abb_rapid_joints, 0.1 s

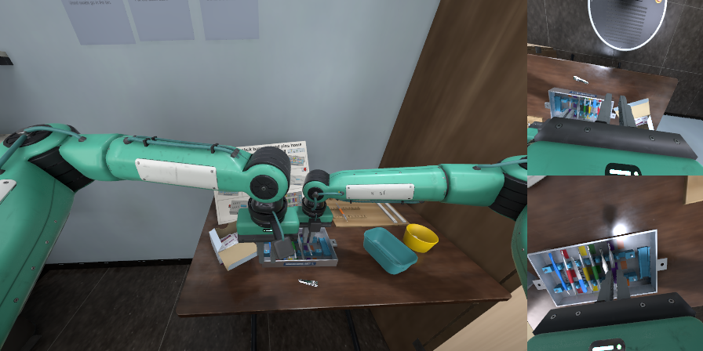R joints 106 40 -111 111 -82 76 -111, 537 -166 825, 0 0 -100, -2 -100 0, 7. L joints 109 17 -88 118 109 -88 101, 388 -22 952, 0 0 -100, 1 100 0, 14. Torso joints 482. Base. Camera 145 -5 1298, 86 -3 -50, -4 -100 0
T_ROB_R: MoveAbsJ [105.7,39.6,-110.6,110.7,-82.4,76.2,-110.6], vmax, fine, tool0;
T_ROB_R: g_MoveTo 7.0;
T_ROB_L: MoveAbsJ [109.0,16.8,-88.3,118.2,109.1,-87.5,100.6], vmax, fine, tool0;
T_ROB_L: g_MoveTo 14.0;
Set_torso [482.4];
Set_base [0.0,0.0,0.0];

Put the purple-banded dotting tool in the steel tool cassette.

T_ROB_R: MoveAbsJ [104.4,39.7,-111.1,110.9,-83.7,75.0,-110.6], vmax, fine, tool0;
T_ROB_R: g_MoveTo 0.2;
